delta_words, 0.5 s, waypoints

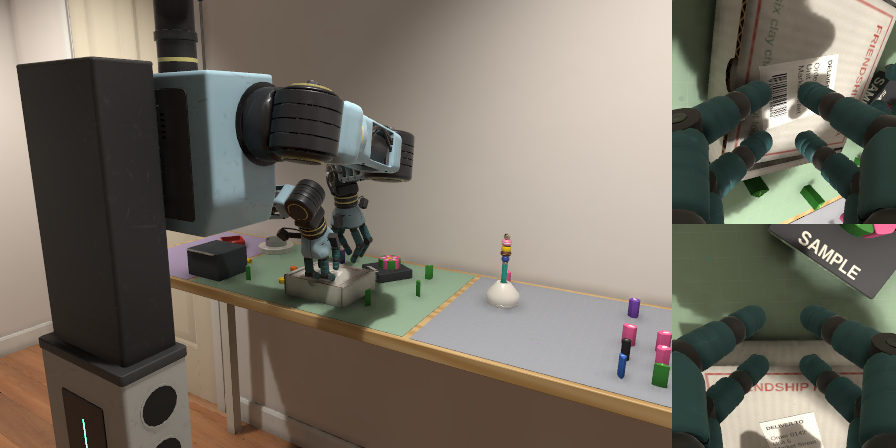R 36 370 1261, 9 99 14, 82 1 -57, 20, tips 19 -18 131, 19 18 131, -19 18 131, -19 -18 131. L -26 370 1130, 17 84 52, 28 -55 79, 15, tips 18 16 131, 19 -15 131, -19 -16 131, -19 16 131. Base. Camera 1245, 0 22 97, 100 1 0

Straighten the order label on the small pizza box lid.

R right 2 down 23 away 4 tipaway 1 open 1t500501500i500500500m500499500r500500500 L down 9 open 1t500500500i500500500m500500500r500501500 B500500500
